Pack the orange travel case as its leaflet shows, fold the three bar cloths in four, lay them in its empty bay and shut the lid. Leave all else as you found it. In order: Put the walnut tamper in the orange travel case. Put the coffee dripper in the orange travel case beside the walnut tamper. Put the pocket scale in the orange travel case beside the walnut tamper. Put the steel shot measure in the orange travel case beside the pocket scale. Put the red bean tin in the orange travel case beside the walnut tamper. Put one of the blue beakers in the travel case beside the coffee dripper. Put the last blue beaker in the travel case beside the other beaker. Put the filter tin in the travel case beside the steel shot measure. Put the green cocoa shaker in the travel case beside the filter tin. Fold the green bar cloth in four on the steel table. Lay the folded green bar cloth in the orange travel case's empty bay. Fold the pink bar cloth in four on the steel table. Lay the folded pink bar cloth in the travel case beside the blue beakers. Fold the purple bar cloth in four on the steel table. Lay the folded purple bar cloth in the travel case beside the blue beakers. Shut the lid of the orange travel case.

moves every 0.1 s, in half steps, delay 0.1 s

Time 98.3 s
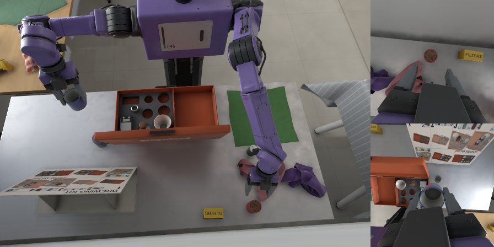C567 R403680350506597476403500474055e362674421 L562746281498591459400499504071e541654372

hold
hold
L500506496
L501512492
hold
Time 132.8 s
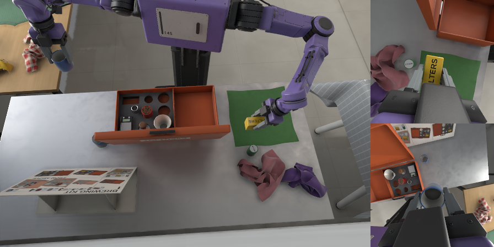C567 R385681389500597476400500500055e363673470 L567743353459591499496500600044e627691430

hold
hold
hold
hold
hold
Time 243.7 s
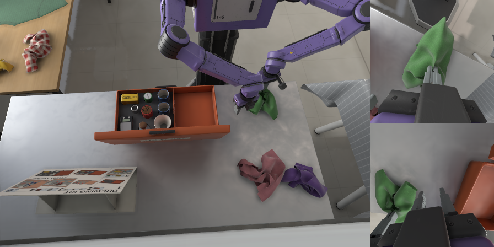C567 R558758377501600499407500462038e485667398 L590765410500600500595500530002e661665427

R493496512492484495500 L540432479e540474553
R491496511492482493500 L538426471500502498500e534476551
R491498511492480495504 L535422467e529480546
R491498511492480495500 L529422460500504498500
R491496511492480495500 L524422454500504500500
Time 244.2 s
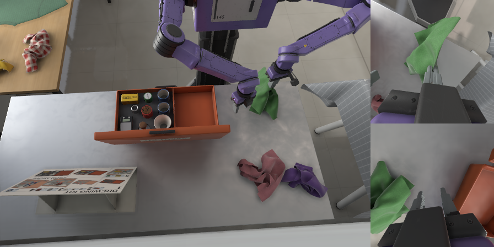C567 R557757379505600494413501451042e480666398 L598751405500600500596500529002e668660437

R491496511492482493500e470502504 L520424447500506500500
R491496511492482493500e470504504 L516426443
R491496511492480493500e472506504 L513430439500506500500
R491496511490480495503 L509436434
R491496511490480495500 L505442428500506500500
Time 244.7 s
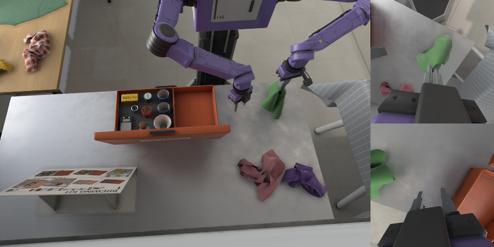C567 R555757381510599489420502440042e474666399 L602736394500600500597500526002e668656440

R491496511490482495500 L502448424
R491496511492480495500 L498452420500506500500
R491496511492482495500 L496454417
R491496511494482496500 L496460423500504500500
R493498510494486496500 L495466433
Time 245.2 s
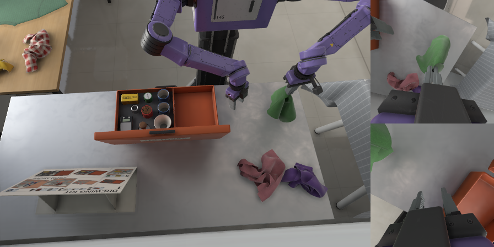C567 R553756383515598485429500429045e469666400 L602725378500600501597500522002e661651433

R493498508496488496500 L496474450498504500500e478498476
R496498506496492498500 L499482464
L500488478
hold
R500500502
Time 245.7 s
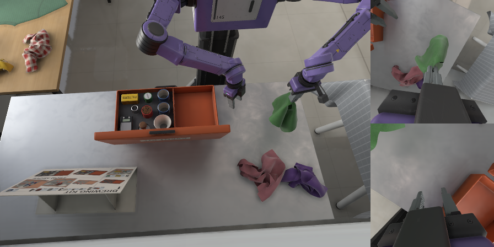C567 R552755385518597484434500425045e467666401 L602721369500600500598500520002e658650430

hold
hold
hold
hold
hold
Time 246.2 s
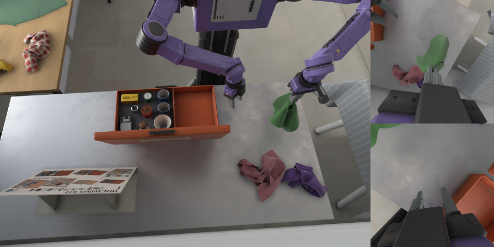C567 R552755385518597484434500425045e467666401 L602720369500600500598500520002e658650430

hold
hold
hold
hold
hold
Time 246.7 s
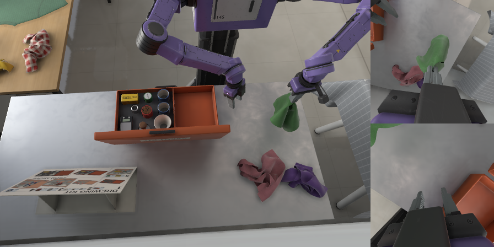C567 R552755385518597484434500425045e467666401 L602720369500600500598500520002e658650430

hold
hold
L498500500
L492500497500498500500
L484502495500496500500
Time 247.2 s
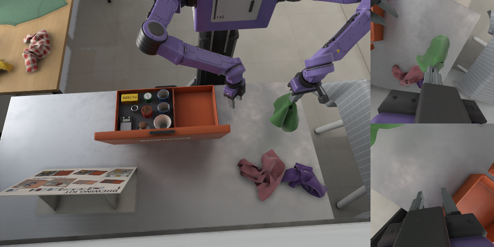C567 R552755385518597484434500425045e467666401 L602720369500600500598500520002e658650430

L473502490500494500500
R500500500 L461506487500490500500
L451510488500488500500
L446516492500484500500
L448524500500484502500
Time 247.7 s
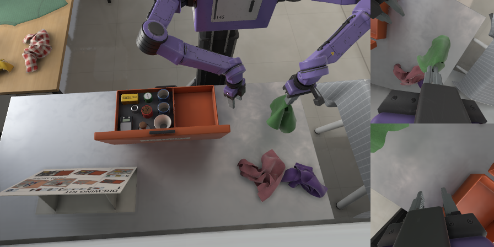C567 R552755385518597484434500425045e467666401 L595722367500600500597500526002e652649425

L453530508500482502500
L464540521500482502500
L473546532500480500500
L485550543500480500500e504510498
L490550547500478500500
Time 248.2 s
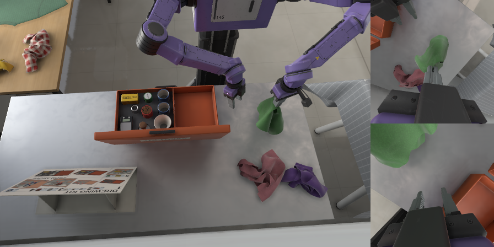C567 R552755385518597484434500425045e467666401 L587729370500600500592500538002e648649422

L498552552500478500500
L504550552500476500500
L508550553500476500500
L510550553502476500500
L510550555502476500500
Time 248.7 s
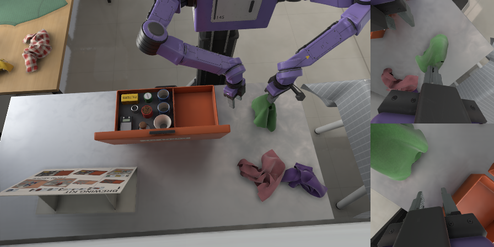C567 R552755385518597484434500425045e467666401 L587740380500600499585500553002e651650423

R500500500500498500500 L510550555500476500500
R502500496 L510550555500476500500e516514505
R505500492502494502497 L510548555500476500500e516514505
R509500485502492502497 L512548557502476502500
R514500479504488504500 L514546555500476500500
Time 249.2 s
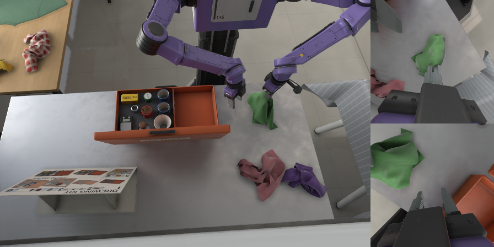C567 R553755384518597484436500423042e468666400 L589750391500600500575500567002e653652424

R518500471504484506500e523514492 L516546555500476500500
R523500466505482508500e529518490 L518544558500476500500
R523500462505480508500 L520544558500474500500
R525500460505480508497 L520542558500474500500
R525500462505478508500 L520544558500474500500
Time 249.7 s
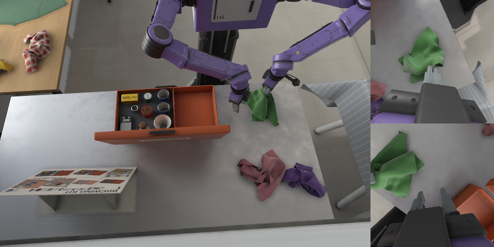C567 R557756378515598490445500416039e473669399 L592759403500600500562500579002e656654426

R525500462505480508500 L518542558502476500500
R521500465505482508500 L516540551502478500500
R518498469504484506500 L515534545502480500500e512520503
R514500477504486504500 L511526535500484500500e512520503
R511500483502490504500 L508518527500488500500
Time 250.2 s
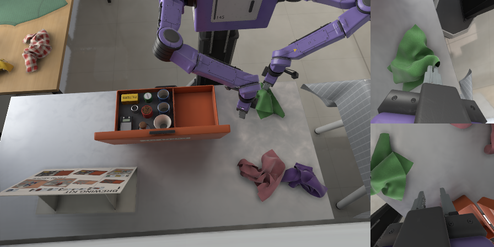C567 R561756371510599495457500410039e481672398 L596767413500600500548500588002e658658426

L505510516
hold
R500500498
hold
hold
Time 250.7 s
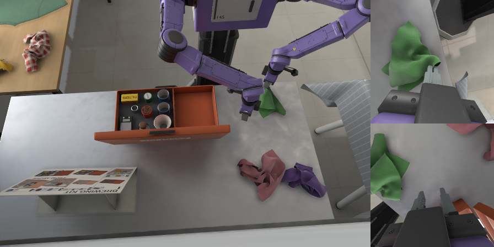C567 R563756369509600496460500408039e483672397 L596769416500600500545500589002e659659426

hold
L500500500500500500513
hold
hold
hold
L500500500500500500513
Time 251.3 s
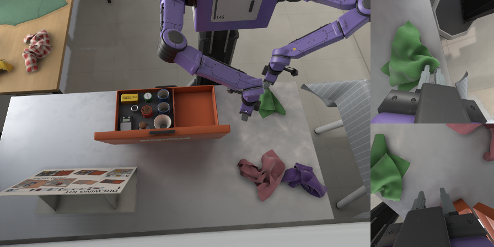C567 R563756369509600496460500408039e483672397 L596769416500600500545500589015e659659426

hold
L500502500
hold
R506502500500500500497 L502498498500498500504
R516508501 L506492496500496500500
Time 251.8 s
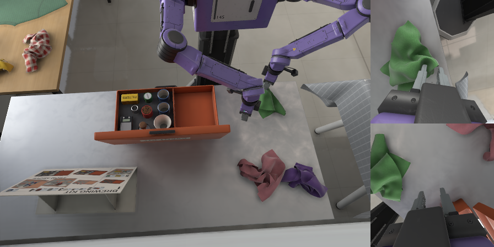C567 R563756369509600496460500408037e483672397 L596769416500600500545500589032e659659426

R532518504502500502497 L512486495500494500500
R548526506504500506500e556524500 L519478491500490500500
R564536509503500508500e582534502 L529470488500484500504
R580544508503502508500e600544508 L537462483500478502500
R583550510503502508500e605548516 L546458479500474504500
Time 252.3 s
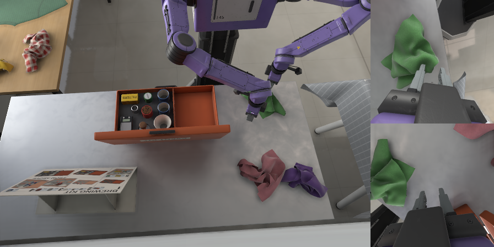C567 R572761370505600498460500408034e496677398 L601765414500600500537500593036e663656433

R581550514503502508500e600552524 L550458476500470506500
R571548517504500506497e590548527 L556460474501468508505
R559548519502500504497 L558464472501464510500
R545544519 L561466469501462512500
R534538523 L561466469501460512500
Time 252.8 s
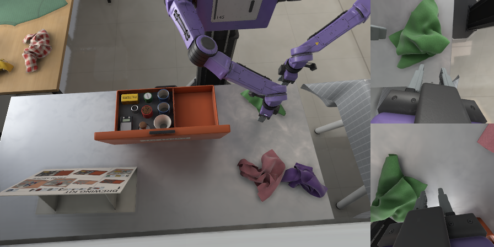C567 R586771373500600500459500409031e514687403 L612757409493600499514502599041e674658451

R524530524 L561468469501460514504
R518522523 L561468469501460514500
R514516523 L556470470501462514500e530584585
R512510521500500500500 L550474472501466512500e521600572
R509506517 L542478479501472510500e512602555
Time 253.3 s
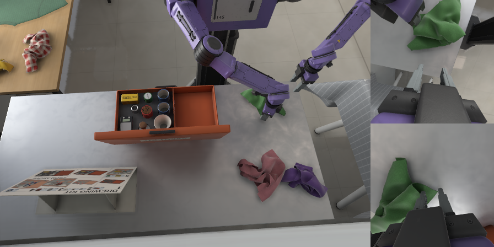C567 R591776378500600500459500409031e517689405 L624750403483599496487501599045e681672469

R505504512 L533484484502480506500e505582540
R503502508 L525490490502486504500e500554526
Le499530514
R500498502
hold
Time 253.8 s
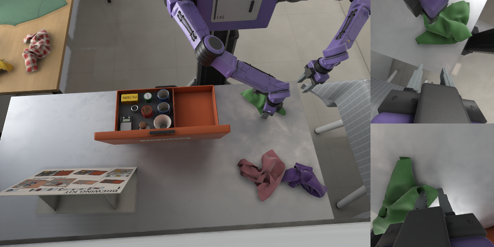C567 R591777380500600500459500409031e518689406 L629748401480598496477500597045e681684475

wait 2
R500502500
R500504500
R500506500
R500506500
R500506500500500500496
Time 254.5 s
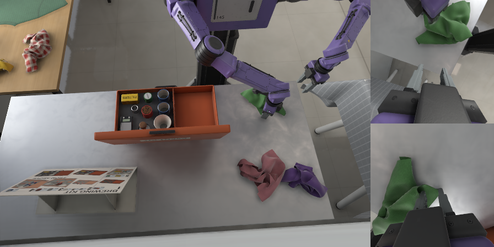C567 R591777380500600500459500409031e518690406 L629748401480598496477500597045e681684475

R500506502
R500506502
R500506502500500500497
hold
hold
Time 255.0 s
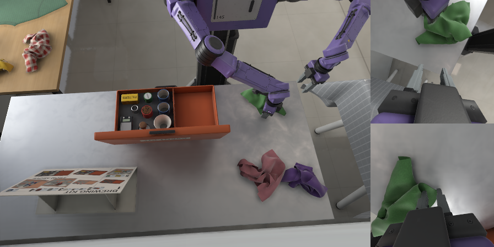C567 R592778380500600500459500409024e519690406 L629748401480598496477500597045e681683475

R500504502500500500497
hold
hold
hold
R500504502500500500495
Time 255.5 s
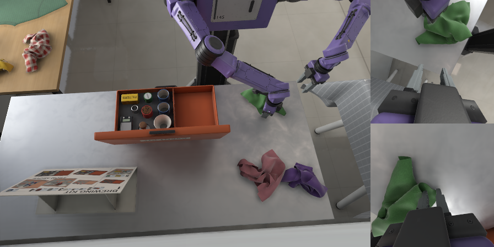C567 R592778380500600500459500409021e518690406 L629748401480598496477500597045e681684475

hold
hold
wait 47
R500502502500500500495
R500504502
R500504502500500500497
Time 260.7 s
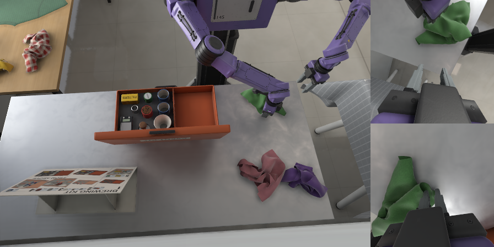C567 R592778381500600499459500409011e518690406 L629748401480598496477500597045e681684475

hold
R500504502502500500497
hold
R502504502500500500497
R502504502500500500500
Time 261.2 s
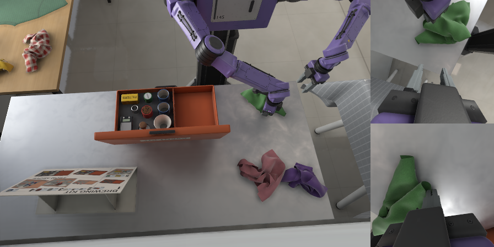C567 R592778381500600500459500409003e519690406 L629748401480598496477500597045e681684475

hold
R500506502
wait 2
R496496500 L500498498
R494486500 L498496496500500502500
R488470495500500498500 L498494494500500504500
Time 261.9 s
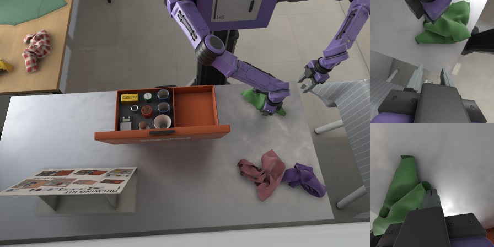C567 R592777381500600500459500409003e518689406 L629748401480598496477500597045e682683475

R484456495 L496492494498502506500e500494498
R479440492498500496500 L495490492497502508500e500496500
R475428492498500496500 L495490492497504508500
R473418490496500494500 L495490490499502510500
R473412490498500494500e445446482 L495490490499502510500
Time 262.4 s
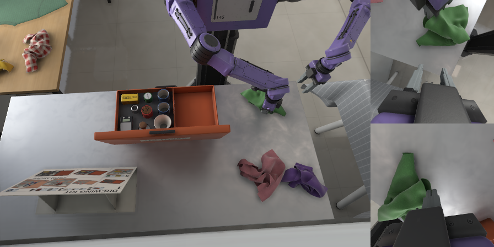C567 R588767380503600499459500409003e510680401 L628746399476597495478500598045e682682475

R472408494498500494500 L495490490499502510500
R470404496497500492500 L495488490497504510500
R470396498497500492500 L495488490497504510500
R470390500495500490500e434436497 L495488490497504510500
R470386502495500488500e432438501 L495488490497502510500
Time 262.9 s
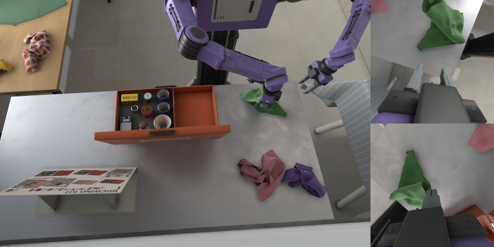C567 R582747378509600496459500409003e498667399 L627744397469595494480500598045e682682474

R470384504495500488500e429444505 L497490490499502510500
R470384504495500488500 L495490492499502510500
R470382504495500488500 L495488490499504510500
R474382504493500485500e438444519 L495488490497502510500
R478380504493500485500e442452520 L497488490497504510500
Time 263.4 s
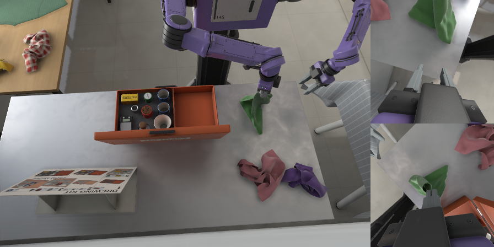C567 R576723379518598492459500409003e484655401 L626742394462592494482499598045e682680474

R482380505493500485500e446458522 L495488492497502510500
R486378503493500483500e452460522 L495488490497504510500
R490378503491500483500e456462525 L495490490499502510500
R494378504491500481500e460464525 L497490490499502510500
R496378506491500481500e466464525 L495490490499502510500
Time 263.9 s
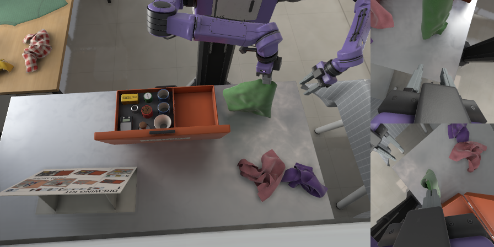C567 R573699379529595487459500409003e474646405 L625740392456589493484500599045e682679473

R496378506491500481500e468468524 L495488490497504510500
R498390506491500481500 L497488492497504510500
R498404504493500483500 L496490494
R498426502495500488500 L498494494500502506500
R498444502497500492500 L498496496500500506500
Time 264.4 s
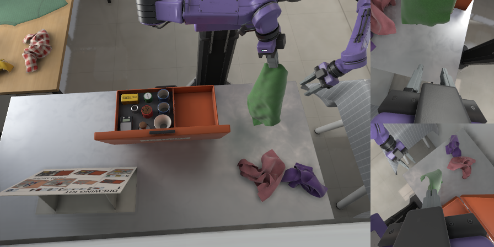C567 R572676380541589482459500409003e469640410 L625737391450586493486500599045e682677472

R500466502 L498498498500500504500
R500484500
hold
hold
hold
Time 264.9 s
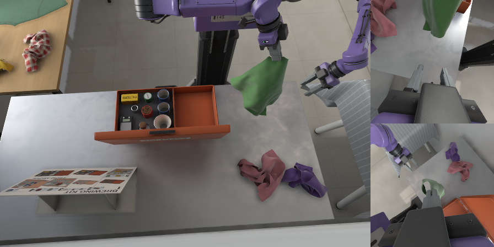C567 R572670381543588481459500409003e468639411 L624737390448585493486500599045e682677472

hold
hold
hold
hold
hold
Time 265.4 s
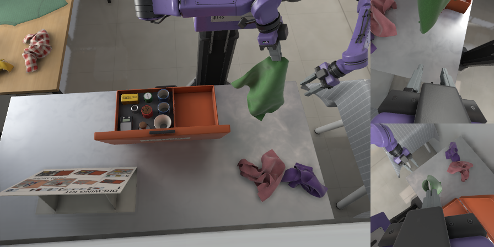C567 R572670380543588481459500409003e468639411 L624737390448585493486500599045e682677472

hold
hold
hold
hold
hold
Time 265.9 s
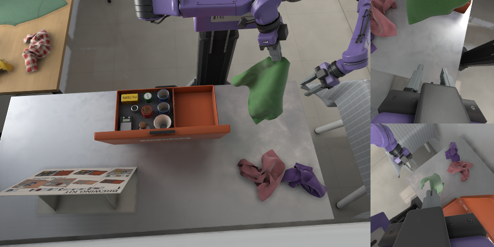C567 R572670380543588481459500409003e468639411 L624737390448585493486500599045e682677472

hold
hold
hold
hold
hold
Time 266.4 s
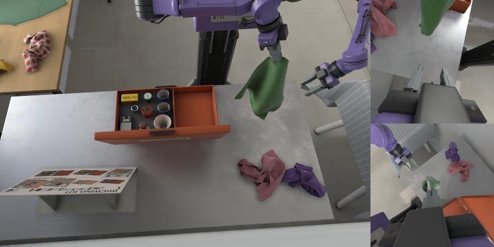C567 R572670380543588481459500409003e468639411 L624737390448585493486500599045e682677472

hold
hold
hold
hold
hold
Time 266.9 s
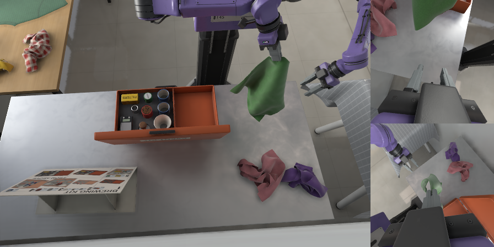C567 R572670380543588481459500409003e468639411 L624737390448585493486500599045e682677472

hold
hold
hold
hold
hold
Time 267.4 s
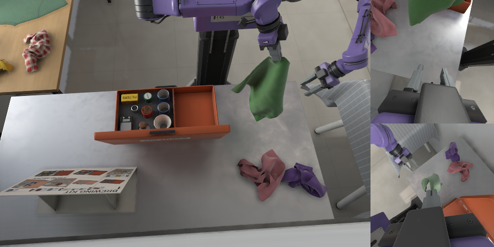C567 R572670380543588481459500409003e468639411 L624737390448585493486500599045e682677472

hold
hold
hold
hold
hold
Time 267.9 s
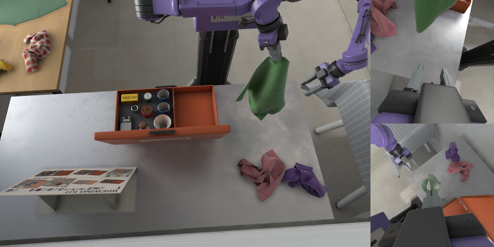C567 R572670380543588481459500409003e468639411 L624737390448585493486500599045e682677472

hold
hold
hold
hold
hold
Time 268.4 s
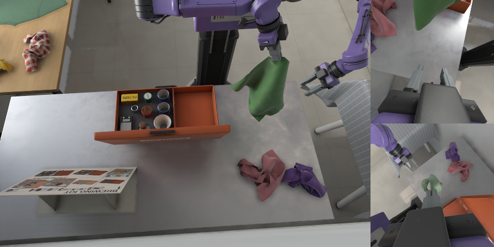C567 R572670380543588481459500409003e468639411 L624737390448585493486500599045e682677472

hold
hold
hold
hold
hold
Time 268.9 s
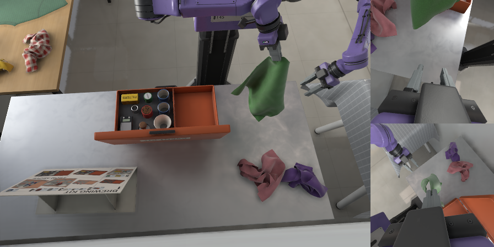C567 R572670380543588481459500409003e468639411 L624737390448585493486500599045e682677472

hold
hold
hold
hold
hold
